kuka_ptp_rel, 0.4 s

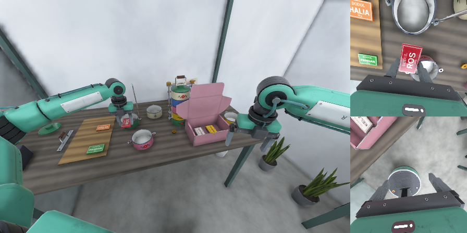R joints 103 44 -86 119 -76 97 -104, 474 -163 197, 0 0 -100, 0 -100 0, 110. L joints 91 65 -86 101 91 -95 62, 569 407 117, -1 1 -100, 43 -90 -1, 49. Torso joints 491. Base. Camera 139 21 537, 78 19 -60, 23 -97 0

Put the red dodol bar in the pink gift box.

R: PTP_REL {A1 0.11, A2 -0.02, A3 0.07, A4 -0.02, A5 0.13, A6 0.09, A7 0.02}
L: PTP_REL {A1 0.80, A2 -9.11, A3 0.07, A4 2.61, A5 0.95, A6 -0.58, A7 12.37}
L: GRIP(45.4)
SET_torso({t1 -1.1})
